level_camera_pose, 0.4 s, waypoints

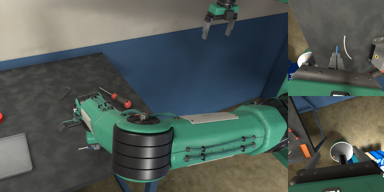R 344 480 1059, 0 100 0, 90 0 45, 110. L -90 752 668, 6 98 17, -19 -15 97, 2. Camera 1649, 6 61 79, 99 -10 0
R586620515500600500590500545110 L478688417506598517481485597002

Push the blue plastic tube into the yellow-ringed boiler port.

L471688425524591533528460587000
